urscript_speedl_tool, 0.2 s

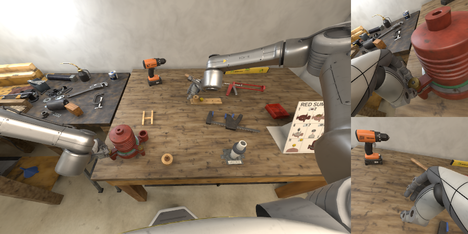R 83 486 595, -41 91 10, 23 0 97, 31, tips 15 27 134, 25 74 136, 7 74 135, -11 43 71. L -346 606 285, 12 99 10, 50 3 -87, 6, tips 17 -37 132, 21 -71 136, 6 -47 125, -11 -46 60. Base. Camera 689, 0 76 66, 100 0 0

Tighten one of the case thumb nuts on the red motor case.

speedl(in_tool([0.004, -0.001, 0.001, 0.00, 0.00, 0.00]), a=5) # right
rq_move(178) # right
set_thumb([0.000, 0.000, 0.000]) # right
set_index([0.000, 0.000, 0.000]) # right
set_middle([0.000, 0.000, 0.000]) # right
set_ring([0.000, 0.000, 0.000]) # right
speedl(in_tool([0.001, -0.002, -0.001, 0.00, 0.00, 0.00]), a=5) # left
rq_move(255) # left
set_thumb([-0.024, 0.154, 0.104]) # left
set_index([0.007, -0.119, 0.061]) # left
set_middle([-0.002, 0.023, -0.015]) # left
set_ring([0.000, 0.000, 0.000]) # left
set_base([0.000, -0.002, 0.00])
